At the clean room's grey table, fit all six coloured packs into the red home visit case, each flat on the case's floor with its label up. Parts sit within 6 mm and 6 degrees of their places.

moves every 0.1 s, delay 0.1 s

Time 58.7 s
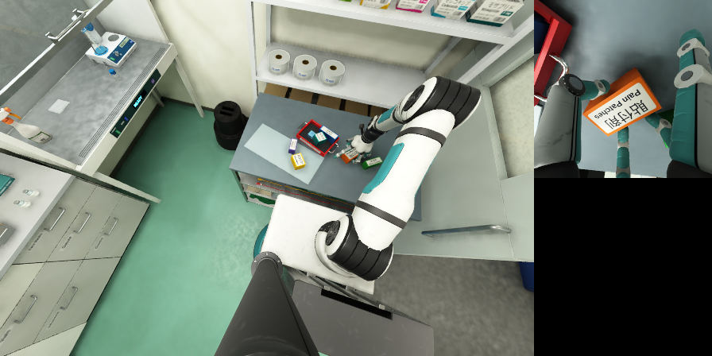C569 R624721372500600500551500414073t500455646i605466636m526537646r474536647l394465635e594576320

Ri507497494l494498495
Ri505498496l496499497
hold
Ri501500499
Rl498499498
hold
Ri502499498
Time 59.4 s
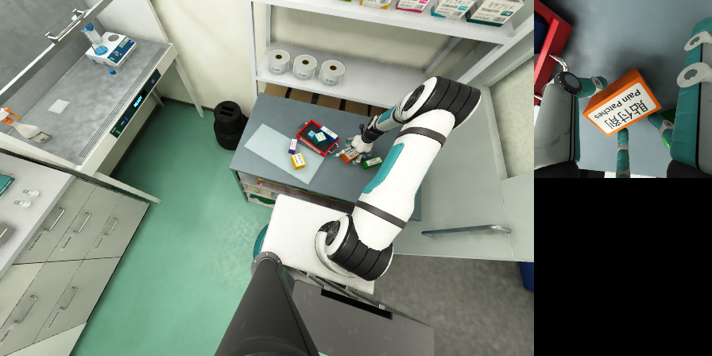C569 R624721372500600500551500414079t500453646i611464631m528538646r472539647l388463630e594576320

Rl499500499
hold
Ri501500499
hold
Rl498499498
R499499499
Ri502499498
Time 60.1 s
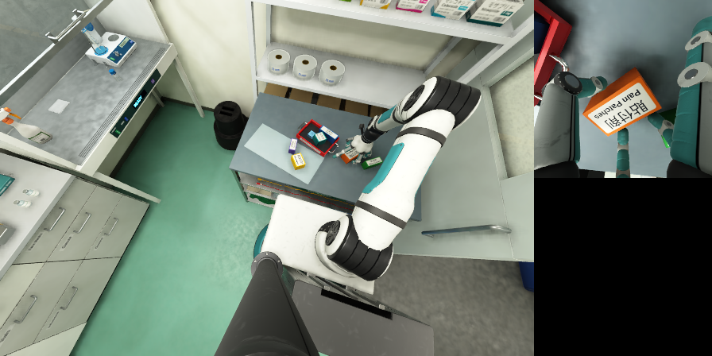C569 R624721372500600500551500414079t500453646i611464631m528538646r472539647l388464630e594576320

Rl499500499
hold
Ri500500499
R500492499t500502500m500499500r501498500l501500500
R500480499t500504499i498501502m499497499r502497499l503501503
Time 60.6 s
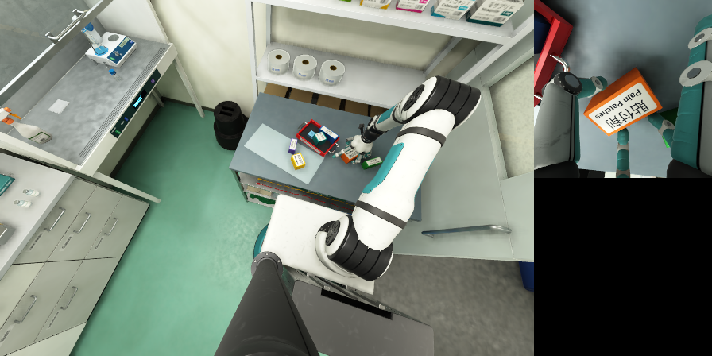C569 R624721372500600500551500414079t500453646i612464630m528538646r472539647l387463629e594575319

R495469502t500501500i501500500m500499500r501498500l500499500
R485462507r500500499l499500499
R470466516500502500500r499501500
R454478525500504501500
R445490530500505501500
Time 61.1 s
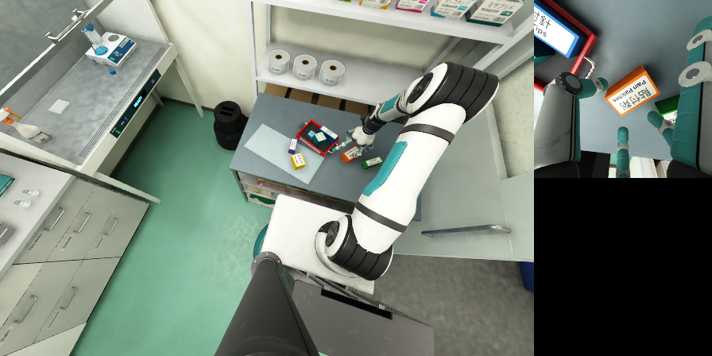C569 R614705377500600500549500413076t500454646i612464630m528537646r473537646l390464632e584564318

R442497532500505500500l498499498
R444502530500505500500
R448508527500505500500
R460513521500505500500l496499496
R476517512500504501500
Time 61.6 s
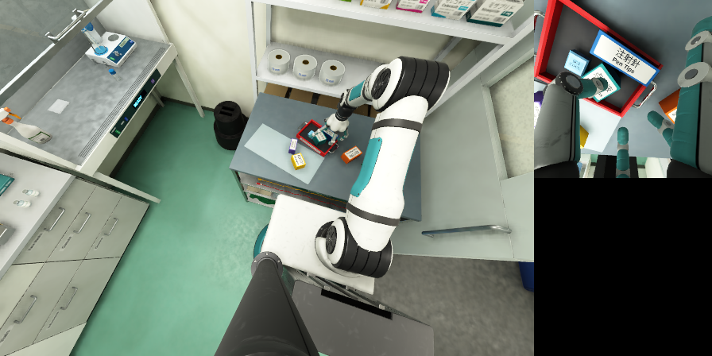C569 R585706394501600500541499409076t500454646i612464630m528537646r473537646l391464633e570570326

R490514505501503501500
R497506501l498499498
hold
hold
Rl496499496
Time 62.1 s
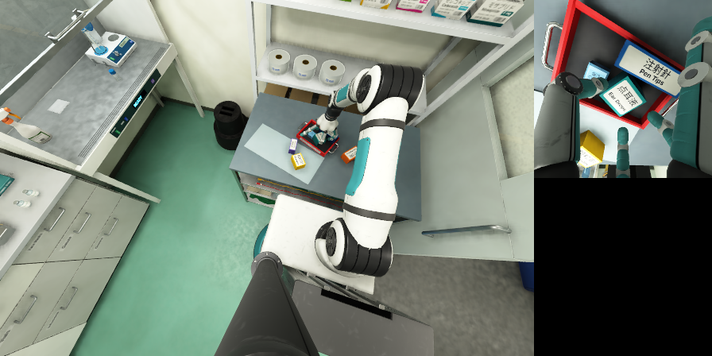C569 R580711396500600500537500407076t500454646i612464630m528537646r473537646l391464633e568573328

hold
hold
R502499499l497499498
hold
Rl497499497
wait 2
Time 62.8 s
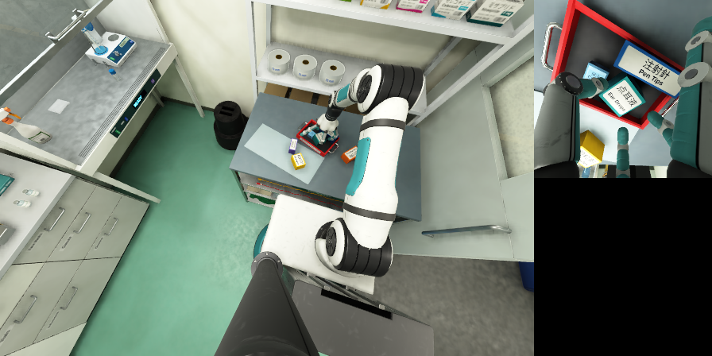C569 R580711396500600500537500407076t500454646i612464630m528537646r473537646l388464629e568573328

R501505499t500503500m498498500r502498500
R500512499t500505500m497497500r503496500
R500514498m497497500
R500512498t500505500m497497500r503496500
R501506499t500505500m498497500r503496500
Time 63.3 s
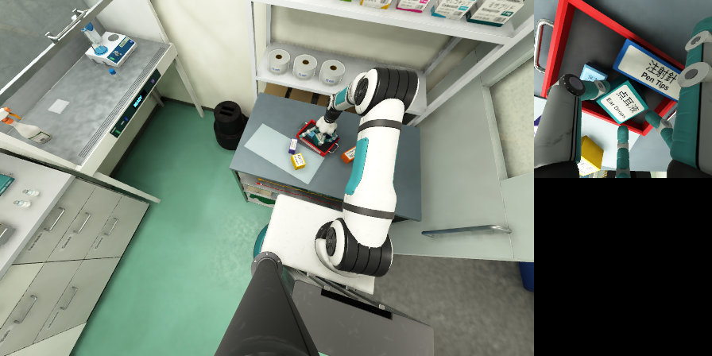C569 R580717396500600500537500407067t500459646i612464630m525534646r476534646l387464629e569577329

Rm498496500
Rt500504500m498496500r503496500
Rt500499500m498497500r500500501
Rt500501500m499500500r500499500
Rt500503499i499500500m499499500r501498499l503501503
Rt500505499i498500502l505501504
Rt500504499
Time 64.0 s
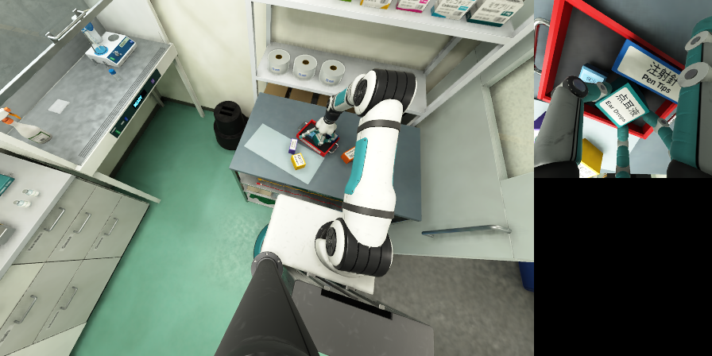C569 R580717396500600500537500407060t500462647i610464632m523532647r477531647l388464630e569578330

Ri499500501m499498499l503501503
Rl504501503
hold
R501498498500498500500l502501501
R502497498500495501500l501501501
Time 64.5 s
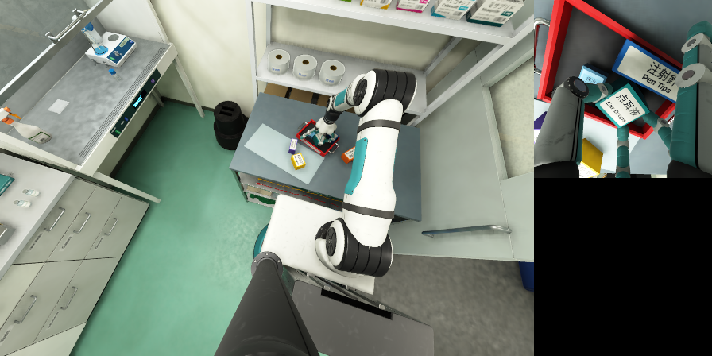C569 R580717396500600500538500408060t500463647i608465633m523531646r478531646l395466636e569577330

R502497500500490501500
R502498502500486500500
R502499503500484500500
R501499503501483500500
R501499504501484500500
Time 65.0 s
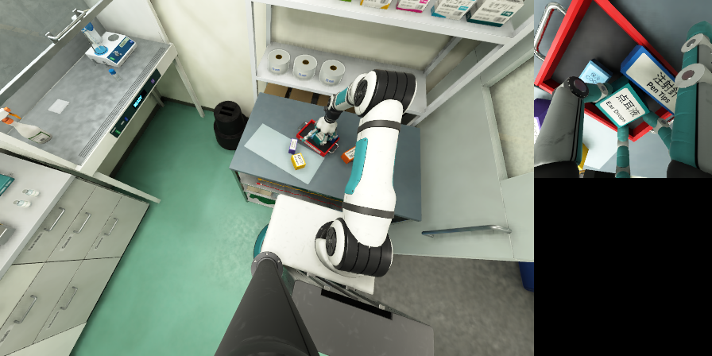C569 R581717398499600500561500421060t500463647i608465633m523531646r478531646l395466636e569578330

R501499504500486500500
R501499503500489500500
R501500502500492500500
R501500501500496500500
hold
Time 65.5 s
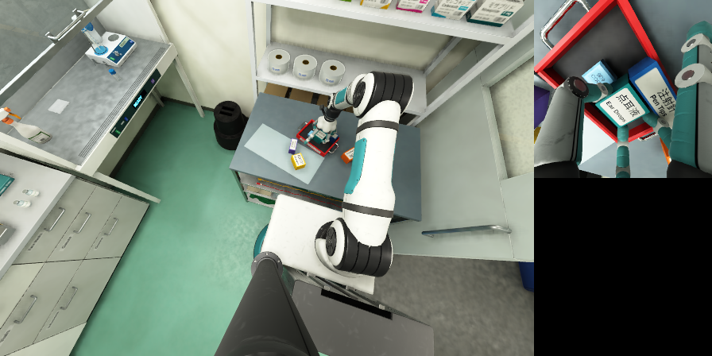C569 R581717400500600500574500433060t500463647i608465633m522532646r477531646l395466636e569580331

hold
Rt500502500m500498500
Rt500501500m500499500r500499500
Rt500499500m500501500r500501500
hold
Rt500499500m501501500r499501500
Rt500499500m502501500r499501500
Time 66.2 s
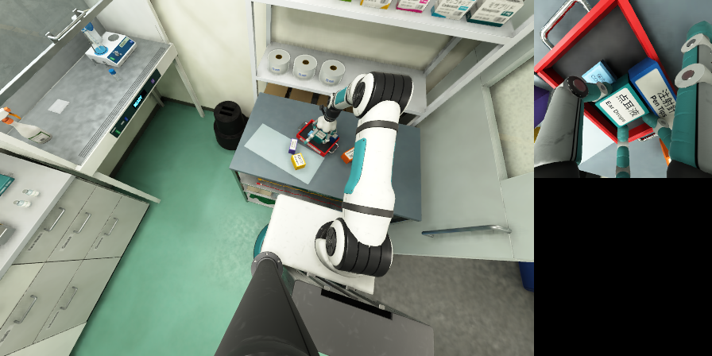C569 R581717400500600500574500433062t500461647i608465633m522532646r477532647l395466636e569580331

Rt500497500m503503500r498503500
Rt500497500m504504500
Rm504505500
Rm504504501
R501500499m504504501
Rm504503501
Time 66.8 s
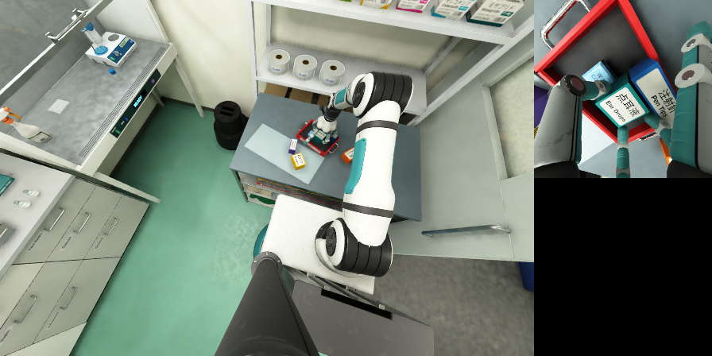C569 R581717400500600500574500433068t500458647i608465633m523535646r475535647l395466636e569580331

R500500498m505503501
R500499498
R500497498
R500492498
R500488498
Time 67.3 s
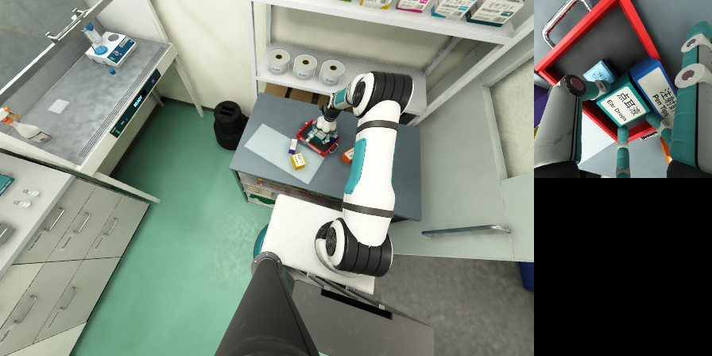C569 R581716399500600500574500433071t500458647i608465633m527538647r475535647l395466636e569579330

R500483498t500499500i501500500m500499500l499500499
R500482499i502499498m498497500l496498496
R501488499i503499497l494498495
Ri504499496m498498500l494498495
Rt500499500l495498496
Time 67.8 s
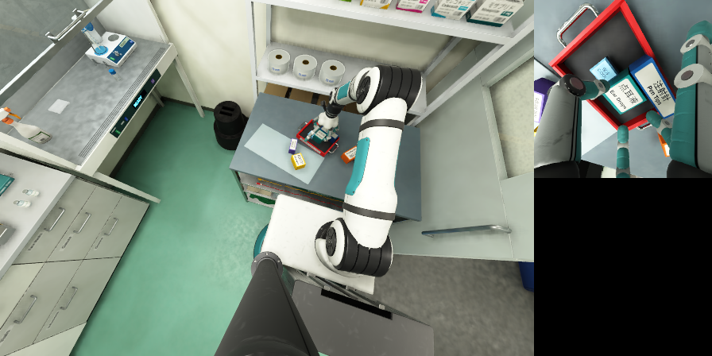C569 R581710399500600500574500433070t500458647i609464633m526535647r475535647l390464631e569574328

hold
R502498497t500499500r499501500
R510494490501502500500t500496500m503503500r497504500
R522491482502505499500
R535492472502507498500m502503500
R545495464502509497500
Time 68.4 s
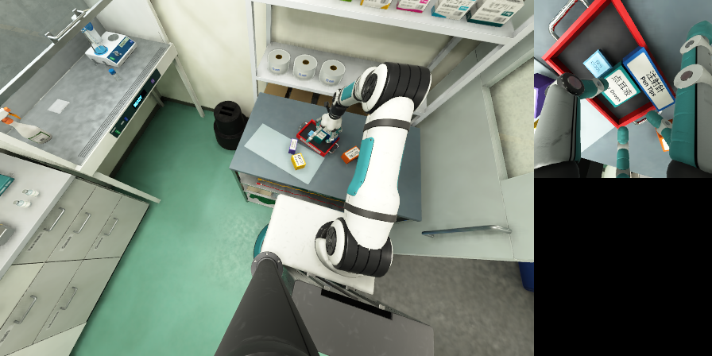C569 R587708394501600502571501430077t500453647i609465633m528537647r473538647l387463629e573569324

R550498460502509497500
R551501460502509497500
R548505462502510497500
R542510466502510497500
R529515476502508497500
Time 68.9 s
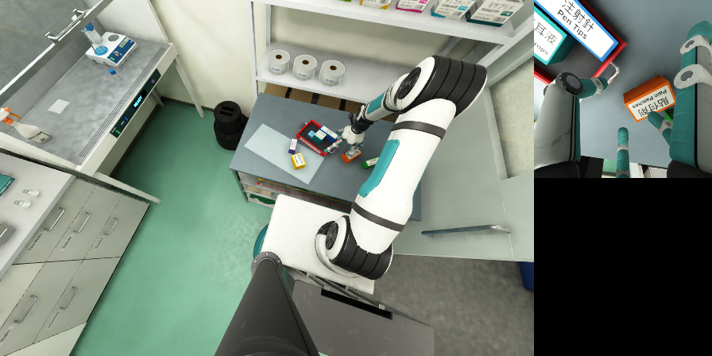C569 R613709374506600505557501418078t500453647i609465633m528538647r472538647l387463629e586563316

R515517487501506497500
R505510495
R501503498
R500499499
hold
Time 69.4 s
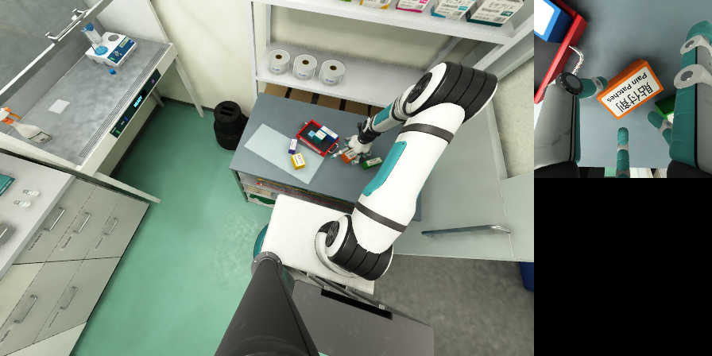C569 R620715369510599506551500414078t500453647i609465633m528538647r472538647l387463629e589566317

hold
hold
hold
R499499499
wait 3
R500508499t500504500i504499496m498497500r502497500
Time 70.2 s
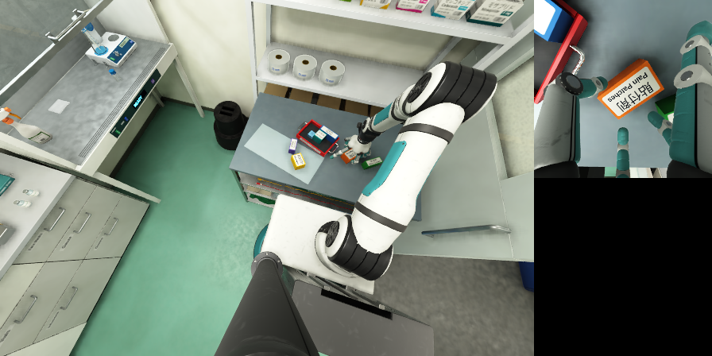C569 R619714369510599506551500414078t500453647i609465633m528538647r472538647l387463629e589566317

R500516499t500506500m497496500r503496500
R500516499t500506500m497496500r503496500
R500512499t500506500m497496500r503496500
R500506499t500506500m497496500r503496500
Rt500506500m497496500r503496500
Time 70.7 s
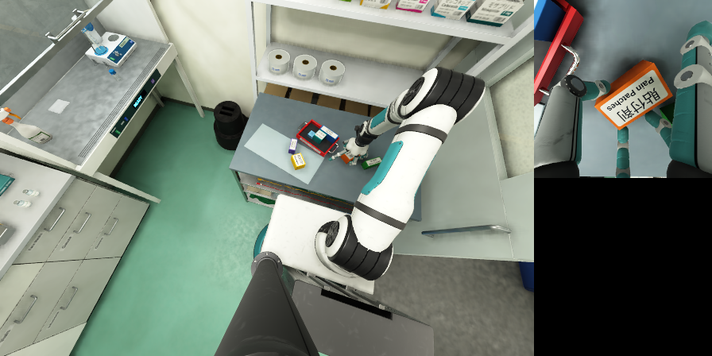C569 R619721369510599506551500414066t500461647i609465633m524534647r476534647l387463629e590571319

Rt500506500m497496500r503496500
Rt500502499m499499500r501499500
Rt500505498i502499498m498497499r502497499l501501501
Ri500499500l504501503
Rt500506498i499500501m497495498r503496498l505502504
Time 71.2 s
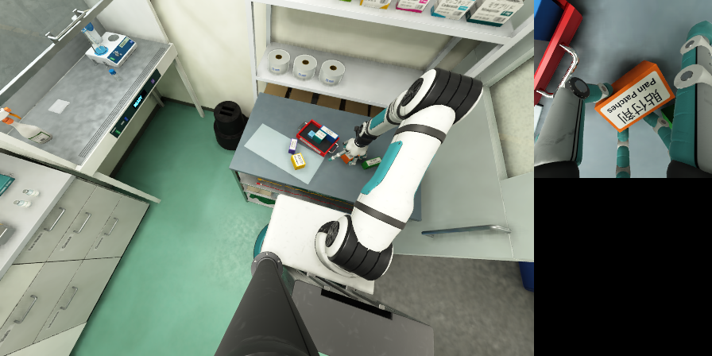C569 R619721369510599506551500414060t500464647i608465633m523532647r477532647l389464631e590571319

Ri499501501l506502505
Ri498501501r502496499l506502505
Ri498501501m498496499l506502504
R500497499i498501502l505502504
R500487499i495502504
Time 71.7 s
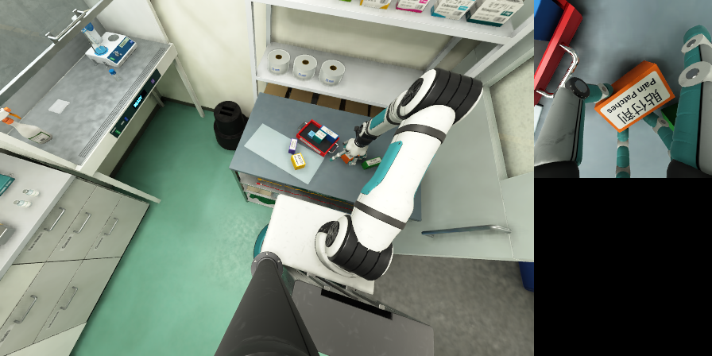C569 R619721369510599506551500414059t500464647i606466635m522531647r477531647l398467638e590571319

R497474500
R487461504500496500500i499500501l502500501
R475455508500493500500i500499500l501500500
R461464514500491500500
R450478519500489500500i502499498
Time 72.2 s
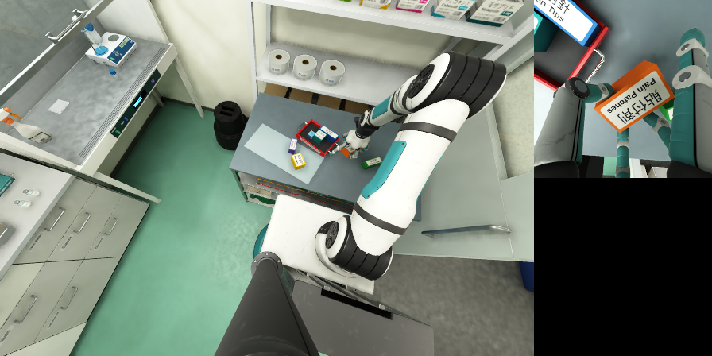C569 R609703373510599507559500419059t500464647i603466638m522531647r477531647l400467639e581557314

R445492521500489500500
R448500519500489500500
R462508513500491501500i499501501
R478512507501493501500i497501502
R491508502501496501500
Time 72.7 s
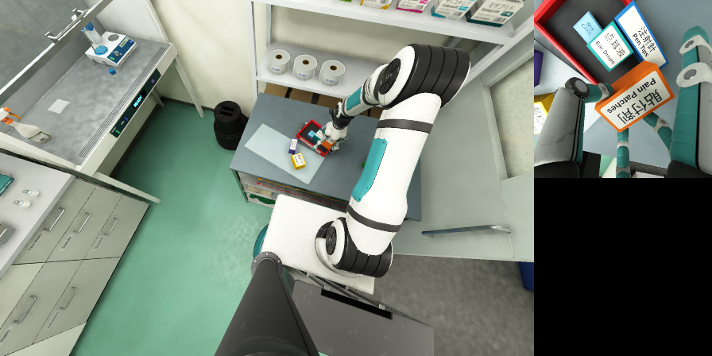C569 R586704382508599509573500431059t500464647i604466637m522531647r477531647l400467639e569559318

R499502500
Ri498501501
hold
hold
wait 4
R501501498500499499500
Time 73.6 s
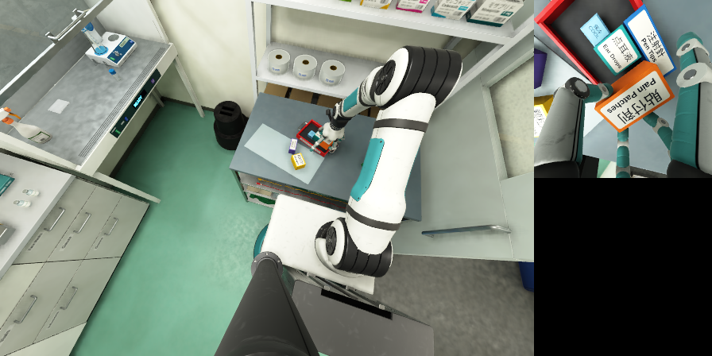C569 R585705382508599509573501432059t500464647i600468639m522531647r477531647l400467639e569559319

R501504498
R500507498500500499500
R500508499
R500508501
R500508504
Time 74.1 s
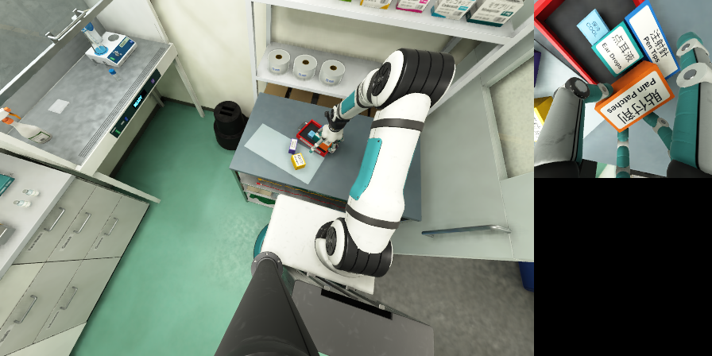C569 R585709383509599509574499433059t500464647i600468639m522531647r477531647l400467639e569562321

R501509502
R501510499
R501511498
R500512498
R500510498
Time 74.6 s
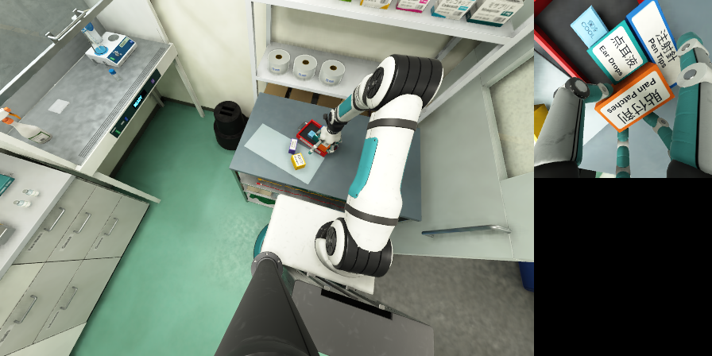C569 R585715383509599509574499432059t500464647i600468639m522531647r477531647l400467639e569567324

R501507498
R501504498
hold
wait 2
R500500499t500503499m499498499r501498499
R501501499t500499500m500499500r500499500
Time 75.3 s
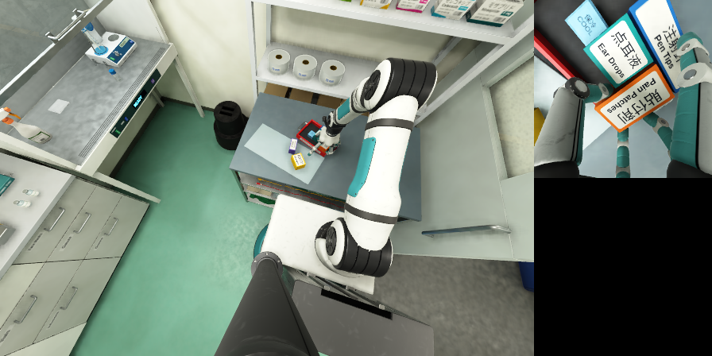C569 R585718383509599509574499433059t500464647i600468639m522531647r477531647l400467639e569569325

Rm500501500r500501500
Rm501501500r499501500
Rt500499500m501501500
R500499499m501501500r499501500
Rt500495500i501500499m503504500r497504500l499500499
Rt500494500i507498495m503504500r497504500l494498496
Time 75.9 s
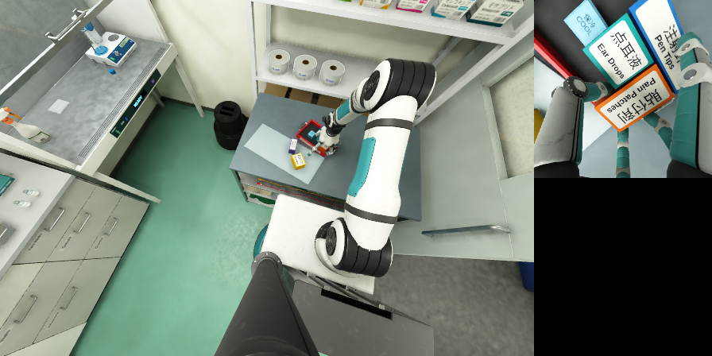C569 R585718383509599509574499433065t500461647i600468639m524534647r476534647l400467639e569569325

Ri509497494l491497494
Ri510497493m501501500r499500500l490497493
R501493499t500498500i506498495r499500500l494498495
R501481499t500496500i503499497m502502500r498502500l497499497
R495472496500499500500i502499498l498499498
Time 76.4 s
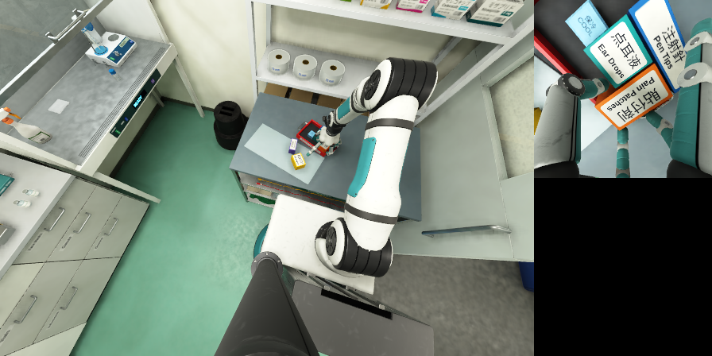C569 R585715383509599509574499433074t500454647i610464632m526537647r473536647l390464632e569566324

R484472489500497500500i504499496r499502500l497499497
R472479482499491501500i504499496
R461487476496478503500i502499498
R454494472495468503500i503499497
R452499471494464503500i503499497
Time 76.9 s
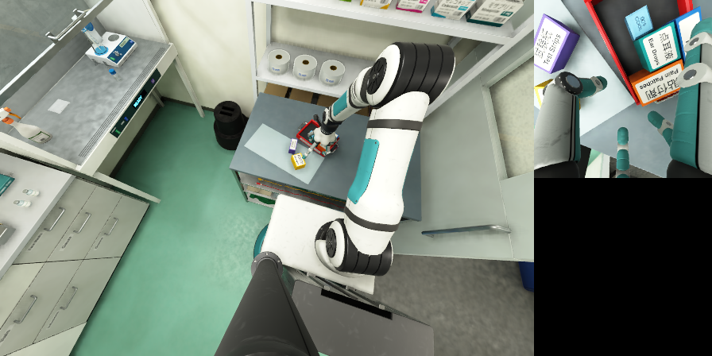C569 R568705374504600507591499458079t500452647i612464630m528538647r472538647l389464631e561555317

R454504472493464502500i501499499
R459509475493463502500i501499499
R468513480494465501500
R481514488495471500500
R492512494496480500500
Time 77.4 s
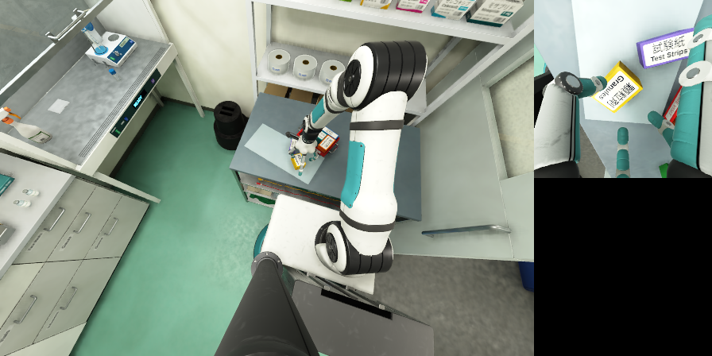C569 R548711362502600497597499522079t500452647i613463629m528538647r472538647l389464631e551557319

R498506498498491501500
R500501499
hold
hold
R501506499t500504500m498497500r502497500
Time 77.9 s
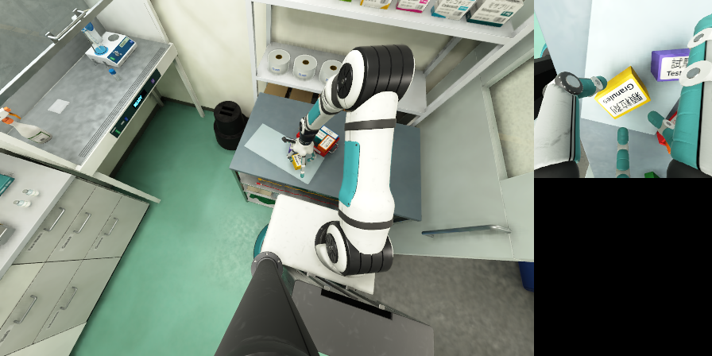C569 R547713362501600495595500530079t500452647i613463629m528538647r472538647l389464631e550559320

R501513498t500506500m497495500r503496500
R501514498t500506500r503496500
R500511498t500506500m497495500r503496500
R500506499t500506500m496496500r503496500
Rt500506500m496496500r503496500
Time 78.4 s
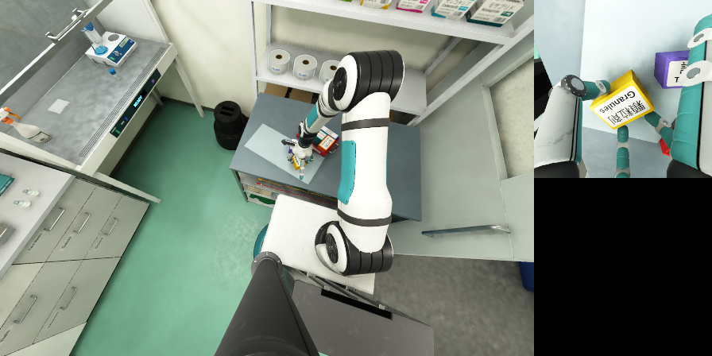C569 R547719362501600495595500530064t500461647i613463629m524532647r476533647l389464631e550563323

Rt500506500m496496500r503496500
Rt500502499m499499499r501499499
Rt500504498i498501502m499497499r502498499l500500499
Ri497501503l501501501
Rt500505499i496502503m498496499r502497499l502501501
Rt500504499i497501503
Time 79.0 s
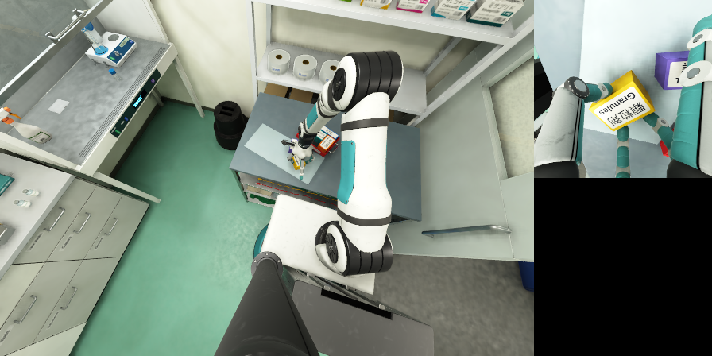C569 R547719362501600495595500530060t500463647i611464631m523531647r477532647l392465633e550563323

hold
Ri496501503l498499498
R501497499i498501501
R501489499
R501478499
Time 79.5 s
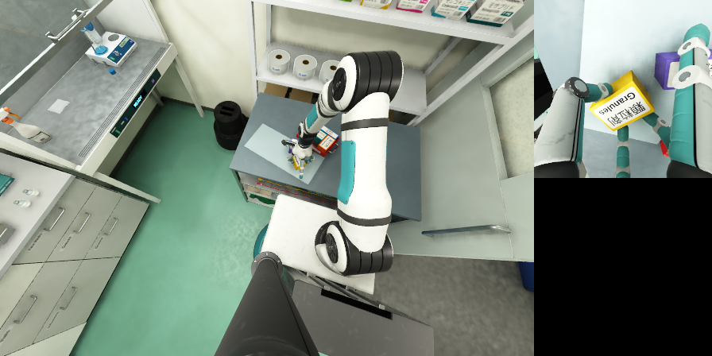C569 R547718362501600495595500530060t500463647i604466637m522531647r477532646l395466636e550562322

R503466503
R506458510500499500500
R512465525500495500500
R519477540500492500500
R523489548500490500500
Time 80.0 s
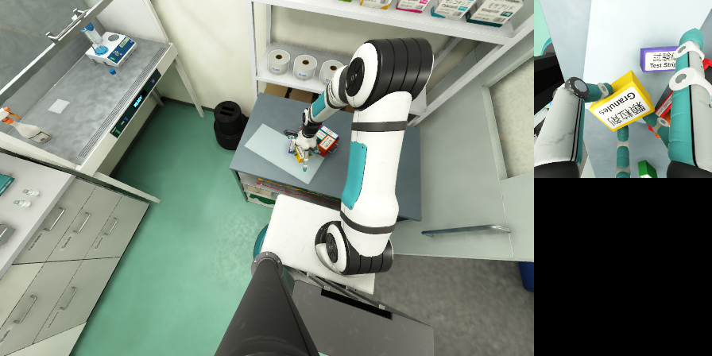C569 R551701370502600495594500535060t500463647i603467638m522531647r477531646l395466636e553555317

R524496549500488500500
R524499549500487500500
R524498549501487500500
R524499549501487500500
R523500549501488500500
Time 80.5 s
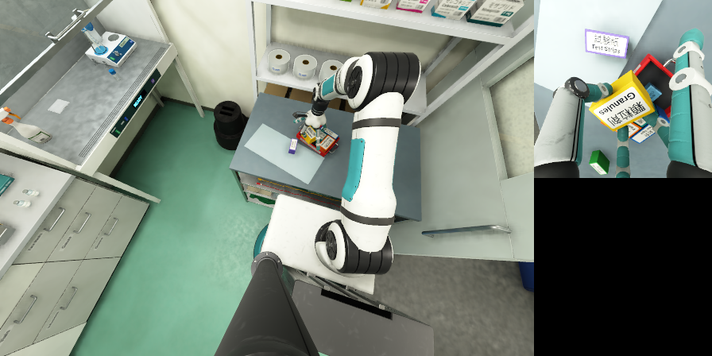C569 R564699398502600495583501555060t500463647i603467638m522531647r477531646l395466636e560569327

R522502546501488500500
R520504541501488500500m497497499
R515508529501490500500
R509509517501493500500
R504505507501496499500
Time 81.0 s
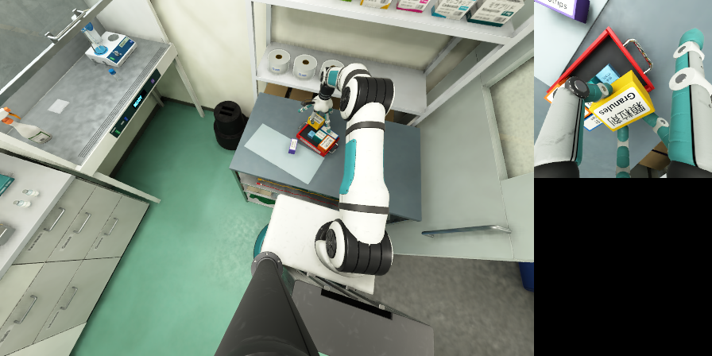C569 R574703419503600495570501572059t500463647i603467638m522531647r477531646l395466636e564589334

R501501501
R500499499501500500500
hold
hold
R501502499
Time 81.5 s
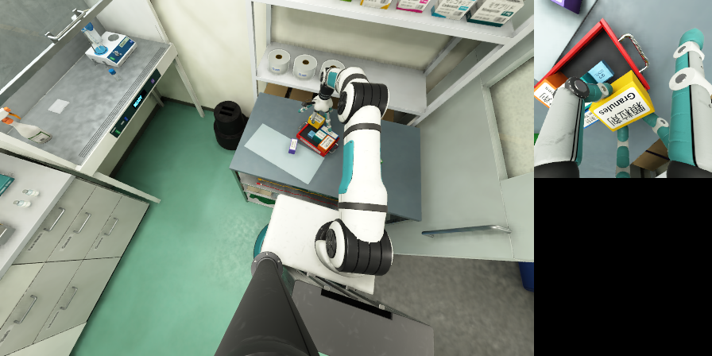C569 R575704420503600496568500573059t500463647i603467638m522531647r477531646l395466636e564590334

R501505499
R501507499
R501507498
R502507496
R503508495
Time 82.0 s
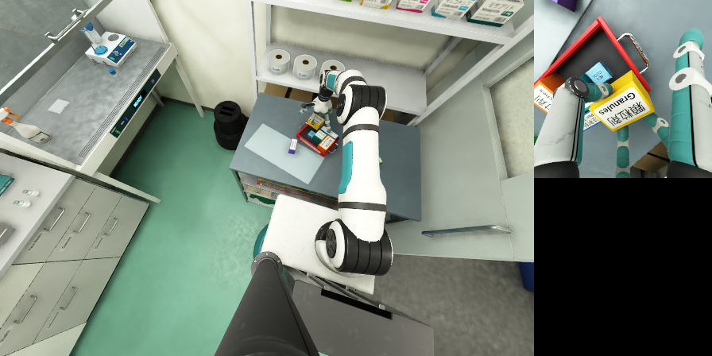C569 R575708420503600496568500573059t500463647i603467638m522531647r477531646l395466636e564592335

R503509496
R502510498
R501512499
R500512500
R500510500
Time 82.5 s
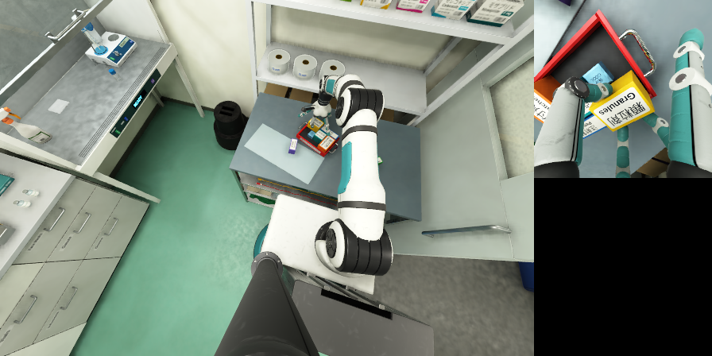C569 R576714420503600496568500573059t500463647i603467638m522531647r477531646l395466636e564597336

R500507499
hold
hold
hold
hold
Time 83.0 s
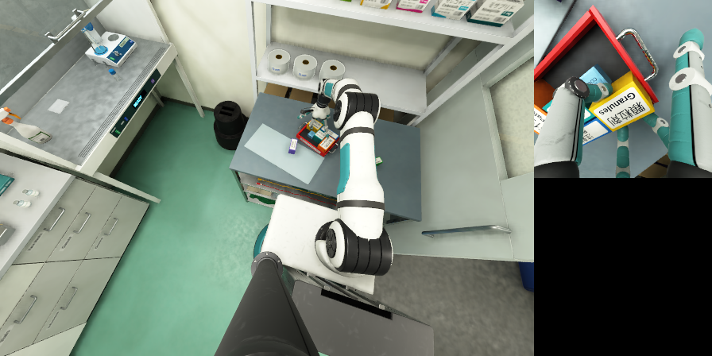C569 R575717420503600496568500573059t500463647i603467638m522531647r477531646l395466636e564599336

R501501499t500503499i504499497m499497499l497499498
R501502499t500501500i501500499m500499500r501499500l499500499
Rt500499500i500500501m500501500r500501500l499500500
Rm500501500r499501500l501500501
Rt500499500i498500501m501501500r499501500l502500501
R500497498t500499500i499500500m501501500r499501500l501500501
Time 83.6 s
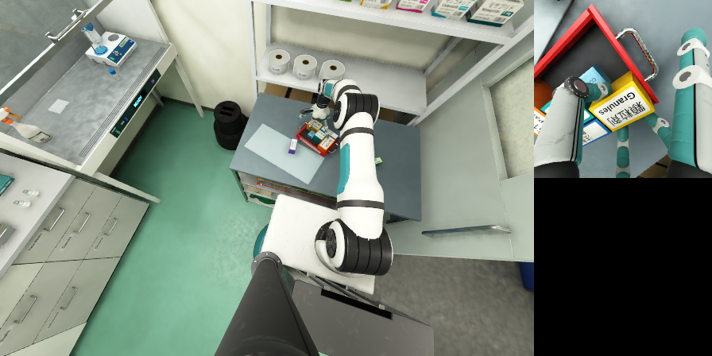C569 R576718420503600496568500573062t500462647i604467637m522532647r477532647l394466636e564600337

R500493498t500497500m502503500r498503500
R500487499t500494500i506498495m503504500r497505500l497499497
R501482499i509497494r497504500l495499496
R501480498i508498494r499501500l494498495
R501486498i510497492l494498495
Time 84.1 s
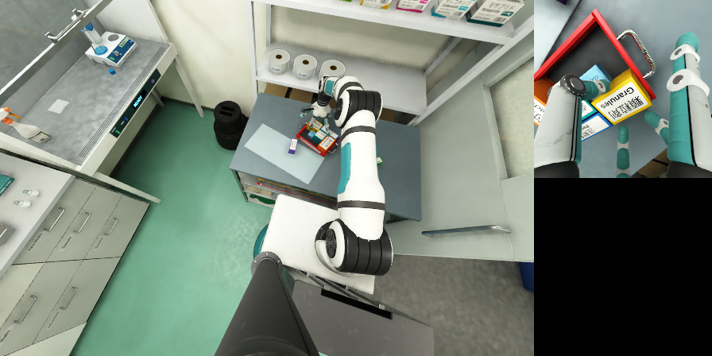C569 R575712420503600497568500573072t500456647i603466637m525536647r474537647l392465634e564594335

Ri507498493
Ri506498495
Rl499500499
R502498498500499499500t500503500i502499498m499497500r501499500l499500499
R510494492500497500500t500506500m497495500r503496500
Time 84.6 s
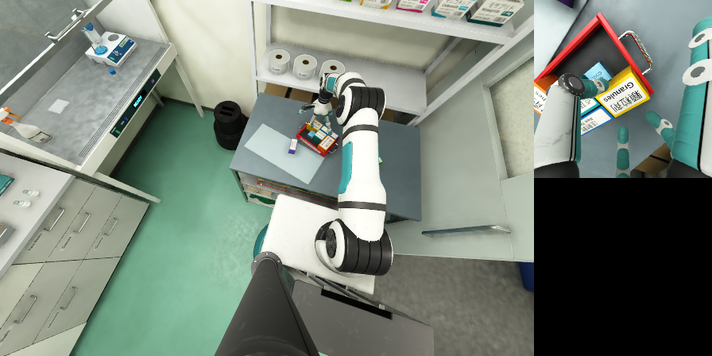C569 R576710420504600496568500573073t500456647i613464629m526536647r474536647l388464630e564593335

R520491484501494501500t500506500
R533491475501490502500t500505500m497496500r503496500
R542494468501485502500t500503499m499498499r501499500
R548497464502483502500t500505498i497501503m497496498r502497499l500500499
R550498463502482502500t500500499i501500500m499499500r501498500l497499497
